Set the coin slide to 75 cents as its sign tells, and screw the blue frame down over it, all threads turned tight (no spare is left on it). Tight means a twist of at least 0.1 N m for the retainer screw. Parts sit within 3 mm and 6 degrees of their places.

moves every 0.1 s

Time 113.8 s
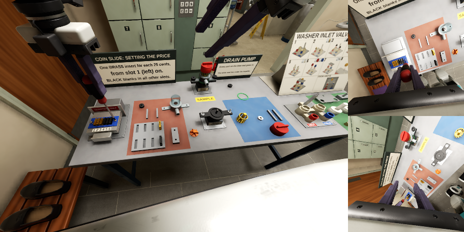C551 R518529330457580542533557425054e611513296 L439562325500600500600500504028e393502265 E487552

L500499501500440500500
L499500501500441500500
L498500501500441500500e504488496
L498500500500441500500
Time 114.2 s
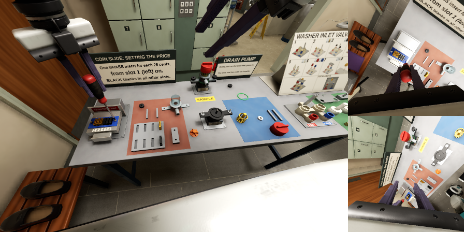C551 R518529330457580542533557425054e611514296 L438563325500600500560500580028e395498264 E487552

L499499500500440500500
L499500500500440501500
L499499500500441501500
L498499499500445500500e506488494
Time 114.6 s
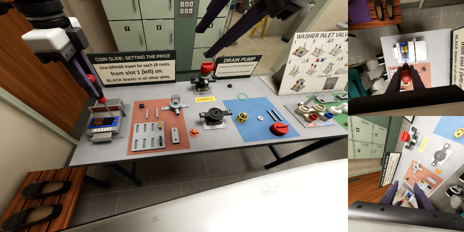C551 R518529331457580542533557425054e611514296 L438563325500600500476500597028e397494262 E487552

L499501499500465499500
L500502499500487500500
L500504500
L500505500
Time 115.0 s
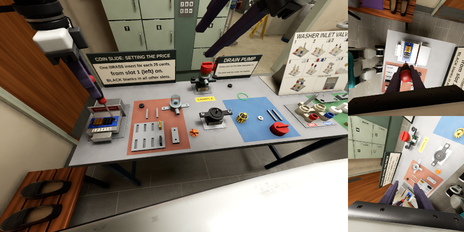C551 R518529331457580542533557425054e611514296 L438563325500600500456500590028e398492261 E487552

L500505501
hold
L499505501
hold
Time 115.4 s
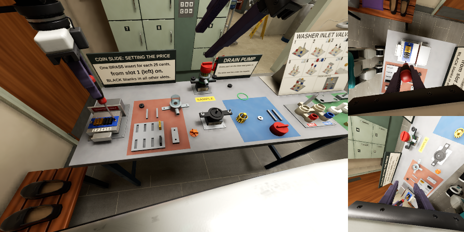C551 R518529331457580542533557425054e611514296 L438563325500600500456500590028e398492262 E487552

L499505500500504500500
L500505501500525500500
L500505501500548500500
L501504501500558499500
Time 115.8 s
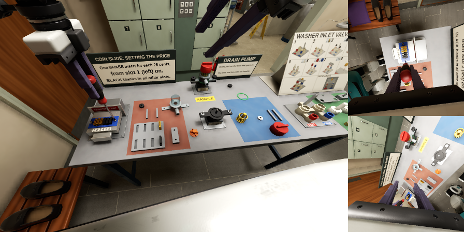C551 R518529331457580542533557425054e611514296 L438564325499600500501500600028e397494263 E487552

L501504501500560499500
L501504501500560499500e494511504
L501504500500560499500e494510503
L501504500500561499500e494511502
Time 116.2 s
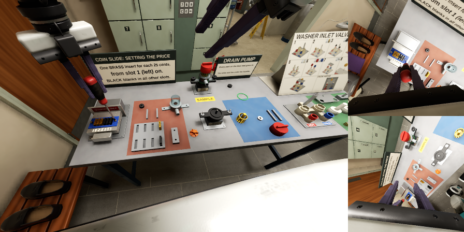C551 R518529331457580542533557425054e611514296 L439564325499600500578501562028e395499264 E487552

L502504499500561499500
L501504499500560499500
L501504499500560499500
L500504499499560499500
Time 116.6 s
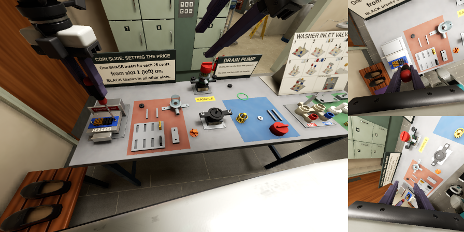C551 R518529331457580542533557425054e611514296 L439564325499600500598501478028e393503266 E487552

L500505499499561499500e496509502
L500505498499561499500
L500505498500561499500
L499505499499560499500
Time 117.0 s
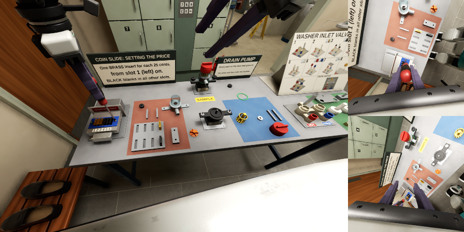C551 R518529331457580542533557425054e611514296 L439564324499600501544501410028e392507267 E487552

L499505499499560499500
L499505499499560500500e497509501
L498505499499561500500e497507500
L498505500499561499500
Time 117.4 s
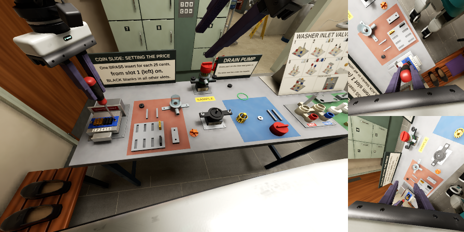C551 R518529331457580542533557425054e611514296 L438564324499600501458500409028e391510267 E487552

L498505500499560499500
L498505501499560500500
L498504501499556500500
L499500501499536500500
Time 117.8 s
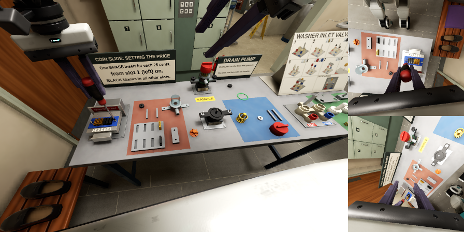C551 R518529331457580542533557425054e611514296 L438564324500600500405500469028e390514268 E487552

L499497500500510500500
L500496499500478500500e500493497
L501497499500453500500e500491496
L502499499500443500500
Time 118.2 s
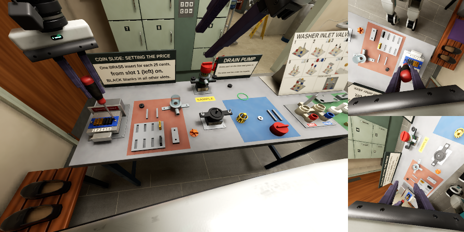C551 R518529331457580542533557425054e611514296 L438563324500600500426500433028e391512268 E487552

L502500500500441500500
L501499500500441500500e501491497
L501499500500441500500
L501500501501440500500
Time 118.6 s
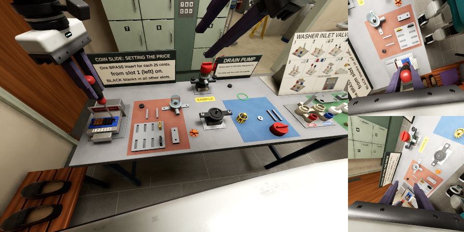C551 R518529330457580542533557425054e611514296 L439563324500600500505500400028e391509267 E487552

L502500501501440500500
L501500501500441500500e503490497
L501500501500441500500
L500500501500440500500
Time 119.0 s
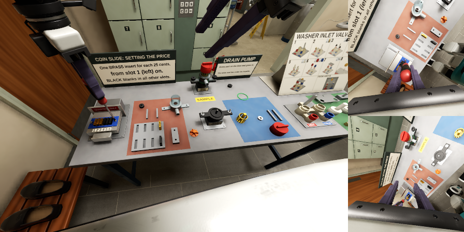C551 R518529331457580542533557425054e611514296 L439563324500600500581500441028e392505266 E487552

L500500502500440500500
L500499502500441500500e504489497
L500499501501441500500
L499500501501440500500
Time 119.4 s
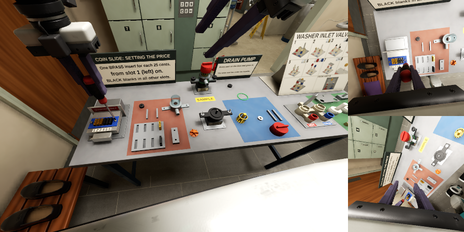C551 R518529330457580542533557425054e611514296 L439563325500600500597500526028e394501265 E487552

L498500501500440500500
L498500501499441500500e506488497
L499500500500441500500
L499499500500441501500
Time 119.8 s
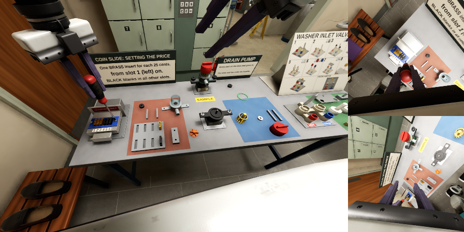C551 R518529331457580542533557425054e611514296 L438563325500600500541500591028e395497263 E487552

L499499500500441500500
L499500499500440500500
L499500499500444500500
L499501499500465500500
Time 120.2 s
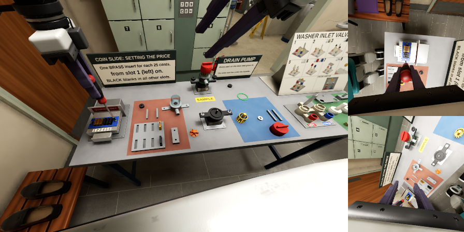C551 R518529330457580542533557425054e611514296 L438563325500600500460500592028e397493262 E487552

L500502500
L500504500500498500500e502498500
L500506500
hold
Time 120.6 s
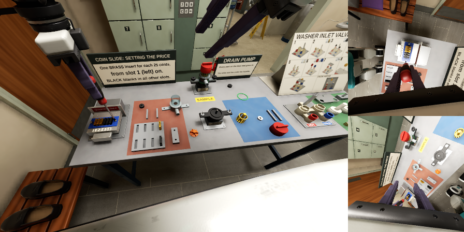C551 R518529331457580542533557425054e611514296 L438564325500600500456500590028e398492262 E487552

hold
hold
L500505501500525500500
L501506501500550500500
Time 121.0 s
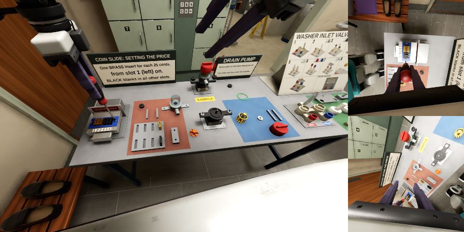C551 R518529331457580542533557425054e611514296 L438564325499600500479500598028e398492262 E487552

L501505501500560499500
L501505501500560499500
L501505501500560499500
L501505501500560499500e495511503
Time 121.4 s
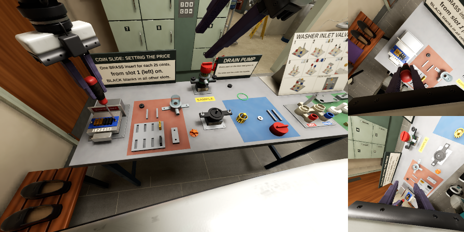C551 R518529331457580542533557425054e611514296 L439564325499600500562501578028e395498264 E487552

L501505500500561499500e495510502
L502505500500561499500e495511503
L501505499500561499500
L501505499500560499500
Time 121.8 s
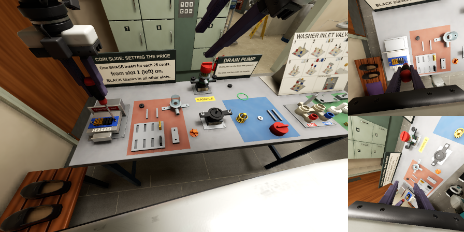C551 R518529331457580542533557425054e611514296 L439564325499600500600501500028e394501265 E487552

L501505499499560499500
L501505499499561499500
L500505499499561499500e495510501
L499505498499560499500e495509500
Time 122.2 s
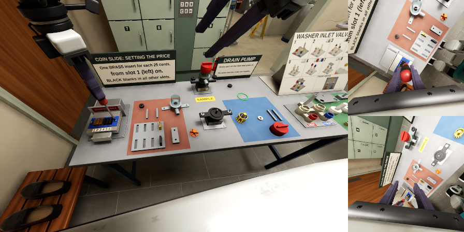C551 R518529331457580542533557425054e611514296 L439564324499600500563501422028e393505267 E487552

L499505498499560499500e495511501
L499505499499561499500e495511501
L499505499499561499500e496511502
L498505499499560499500e496511502
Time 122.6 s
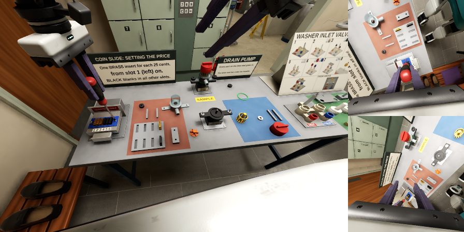C551 R518529331457580542533557425054e611514296 L439564324499600501479501402028e391509267 E487552

L498505500499560499500e497510502
L498505500499561500500e498510503
L499505500499561500500e498511503
L499504501499556500500e499508502
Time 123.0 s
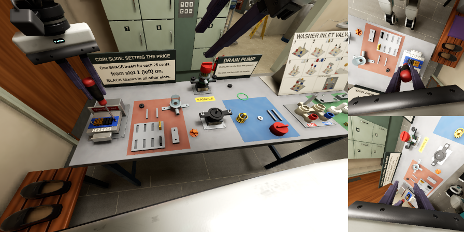C551 R518529331457580542533557425054e611514296 L438564324499600501411500454028e390512268 E487552

L499501501499536500500
L499497500499510500500
L500496499500478500500
L501497499500453500500
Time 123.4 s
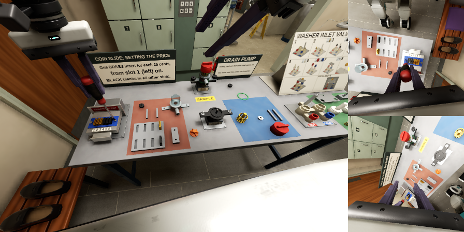C551 R518529331457580542533557425054e611513296 L438563324500600500413500451028e391512268 E487552

L501499499500443500500
L501500500500441500500e500491496
L502500500501441500500
L502500500501441500500
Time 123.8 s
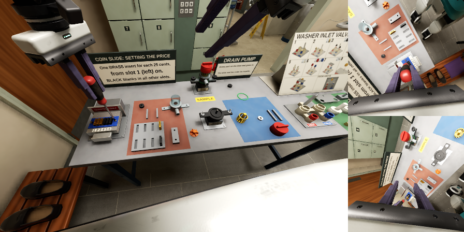C551 R518529330457580542533557425054e611514296 L439563323500600500483500402028e391509267 E487552

L501500501500440500500
L501500501500440499500e502491497
L501500501501441500500
L501499501501441500500
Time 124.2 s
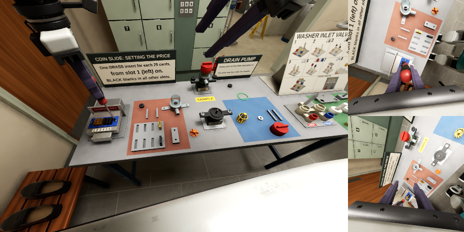C551 R518529331457580542533557425054e611514296 L439563324500600500566500425028e392506266 E487552

L501499501500440500500
L500500502500440500500e505489498
L500500502500441500500
L500499501500441500500
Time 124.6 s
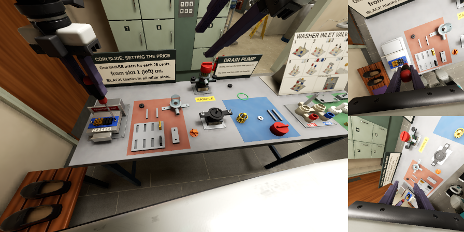C551 R518529331457580542533557425054e611514296 L439563325500600500600500504028e394502265 E487552

L499500501500440500500
L498500502500440500500e504489496
L498499501500441500500
L499499500500441501500
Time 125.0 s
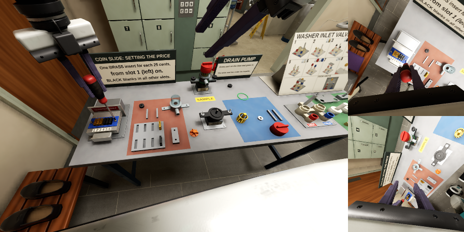C551 R518529330457580542533557425054e611514296 L439563325500600500560500580028e395498264 E487552

L499500499500441501500
L499500500500440500500
L498500499500440500500e506487494
L498500499500445500500
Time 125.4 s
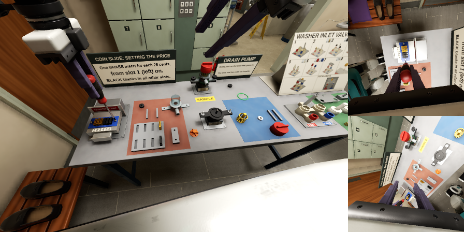C551 R518529330457580542533557425054e611514296 L438563325500600500475500597028e397493262 E487552

L500500499500466500500
L500502500500487500500
L500504500
L500506500
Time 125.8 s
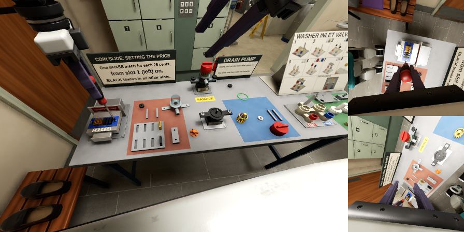C551 R518529331457580542533557425054e611514296 L438564325500600500456500590028e398491261 E487552

hold
hold
hold
L500506501500525500500
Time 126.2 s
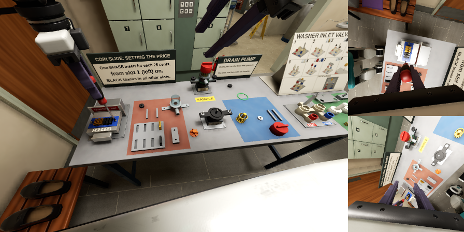C551 R518529331457580542533557425054e611514296 L438564325500600500460500591028e398491261 E487552

L501506501500550500500
L501505501500560499500
L501505501500560499500e493512504
L501505501500560499500e494511504
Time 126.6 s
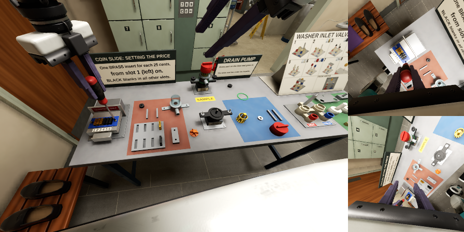C551 R518529331457580542533557425054e611514296 L439564325499600500543501590028e396496263 E487552

L502505501500561499500e494512504
L502505500500561499500
L502505500500560499500
L501505499499560498500
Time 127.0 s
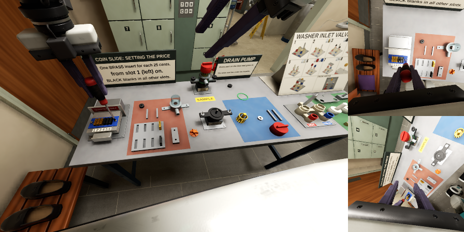C551 R518529331457580542533557425054e611514296 L439564325498600500597501523028e395500265 E487552

L501505499499561498500
L501505499499561498500e494511501
L501505498499561499500e495510501
L501505498499561499500e494512501
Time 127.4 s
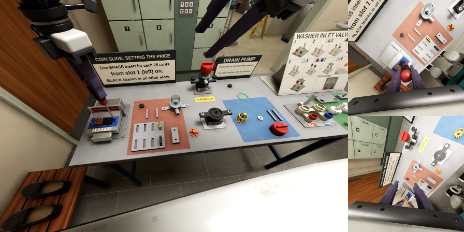C551 R518529331457580542533557425054e611514296 L439564324498600500579502438028e393504266 E487552

L500505498499561499500e494512501
L499505499499560498500e495511501
L499505499499560499500e495511501
L499505499499561499500e496511502
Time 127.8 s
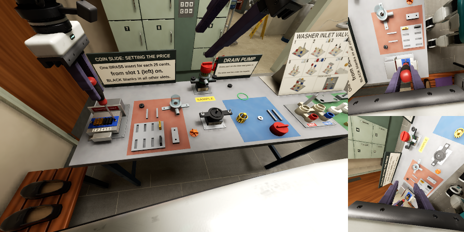C551 R518529331457580542533557425054e611514296 L439564324499600501502501400028e391508267 E487552

L499505499499561499500e496511502
L499505500499560499500e497510502
L499505500499560500500e498510503
L499505501499561500500e498511503
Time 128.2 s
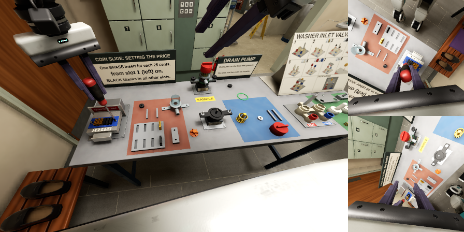C551 R518529331457580542533557425054e611514296 L438564324499600501423500436028e390511268 E487552

L498504501499557499500e498509502
L498501501499536499500
L500497500500509500500
L501496499500478500500
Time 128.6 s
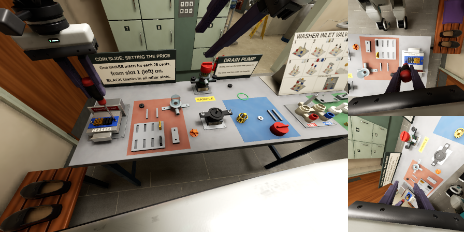C551 R518529330457580542533557425054e611514296 L438564324500600500406500467028e390513268 E487552

L501497499500454500500
L501500499500443500500
L501500500500441500500e501491497
L502499500500441500500
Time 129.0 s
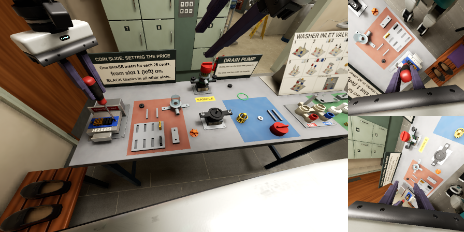C551 R518529330457580542533557425054e611514296 L439563323500600500461500408028e391510267 E487552

L502499500500440500500
L501500501501440500500
L501500501501441500500e502490496
L501500501500441500500
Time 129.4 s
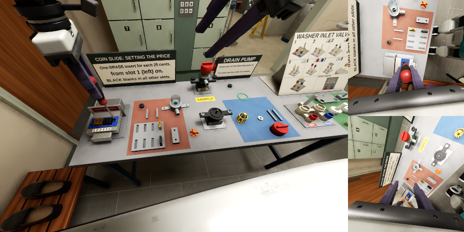C551 R518529331457580542533557425054e611514296 L439563324500600500547500412028e392507266 E487552

L501499501500440500500
L501500502501440500500
L500500502501441500500e503489496
L500500501500441500500
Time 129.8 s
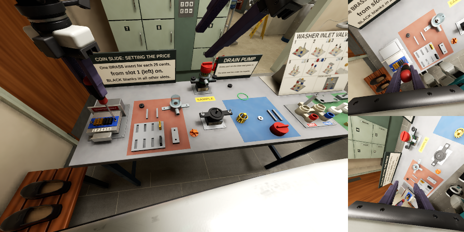C551 R518529331457580542533557425054e611514296 L439563325500600500598500482028e393503265 E487552

L499500501500441500500
L499500501500440500500
L498500501500440500500e505489497
L499499501500441500500
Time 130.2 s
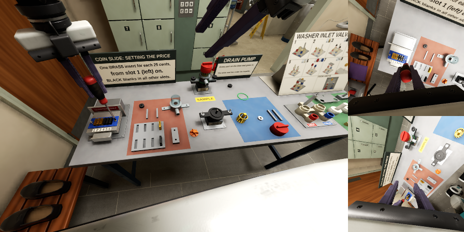C551 R518529330457580542533557425054e611514296 L439563325500600500576500565028e395499264 E487552

L499499501500441500500
L498500500500440500500
L498500500500440500500e506487495
L499500499500441501500
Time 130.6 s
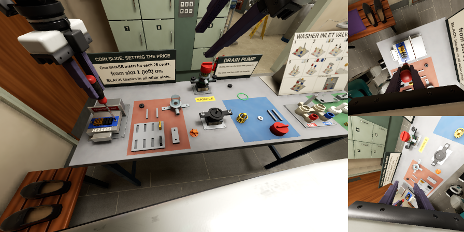C551 R518529330457580542533557425054e611514296 L438563325500600500497500600028e397494262 E487552

L499499499500445501500
L500501499500465500500
L499502500
L500504500
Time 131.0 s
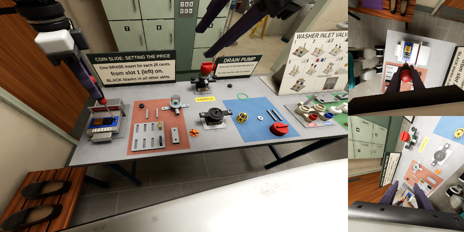C551 R518529330457580542533557425054e611514296 L438564325500600500456500590028e399491261 E487552

L500506500500500500500
hold
hold
hold
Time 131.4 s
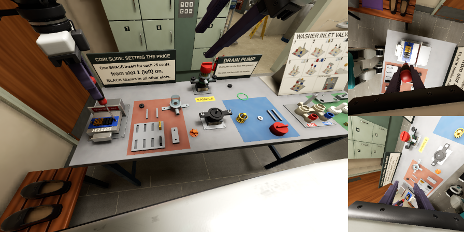C551 R518529331457580542533557425054e611514296 L438564325500600500456500590028e399491262 E487552

L500505501500525500500
L501505501500550500500
L501505501500559499500
L501505501500560499500e493512503
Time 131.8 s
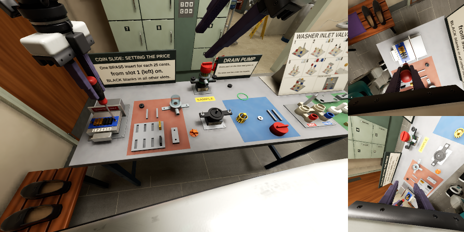C551 R518529331457580542533557425054e611514296 L438564325499600500523501597028e397495263 E487552

L502505501500561499500e494511503
L502505500500561499500e493512503
L502505500500560499500e493513503
L502505500500560498500e493513503
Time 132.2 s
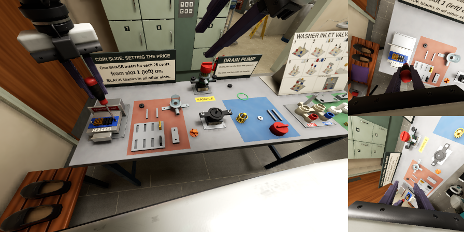C551 R518529331457580542533557425054e611514296 L439564325498600500590501544028e395498265 E487552

L501505499499561498500
L501505499499561498500
L501505499500561499500
L501505498499561499500
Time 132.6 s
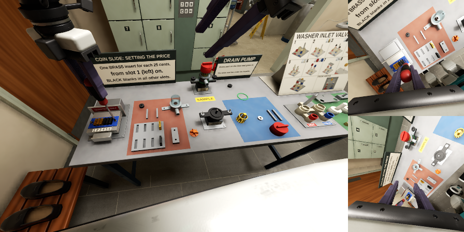C551 R518529331457580542533557425054e611514296 L439564324498600500590502457028e393503266 E487552

L501505499499560499500e495510501
L500505498499560498500e495509501
L500505498499561498500e495511501
L500505499499561499500e495513502
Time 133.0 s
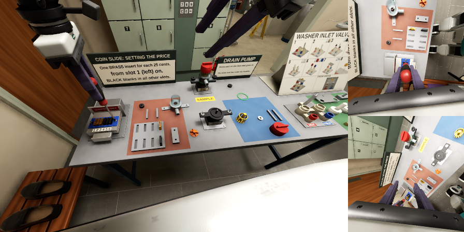C551 R518529331457580542533557425054e611514296 L439564324499600501524501403028e392506266 E487552

L500505499499561499500e496512503
L499505499498561499500e496510501
L499505499499561499500e497510502
L499505500499560499500e497511502
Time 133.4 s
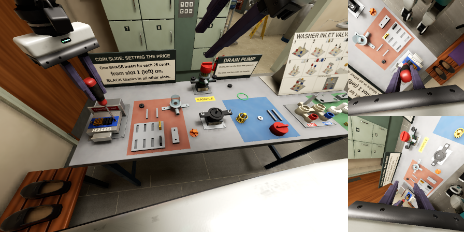C551 R518529331457580542533557425054e611514296 L438564324499600501439500421028e391510267 E487552

L499505500499560499500e498510503
L499505501499557499500e498509502
L499501500499536500500
L500498500499510500500
